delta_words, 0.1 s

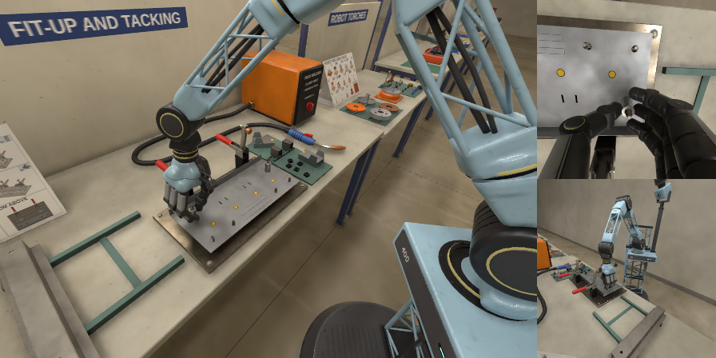R -193 537 494, -4 100 -6, -66 -7 -75, 16, tips 0 -18 175, 30 12 176, 0 21 179, -30 12 176. Base. Camera 1433, 3 64 77, 100 -5 0

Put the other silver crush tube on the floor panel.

R down 7 tipaway 0 close 15t500507498i500500500m500487496r500500500 B500500500
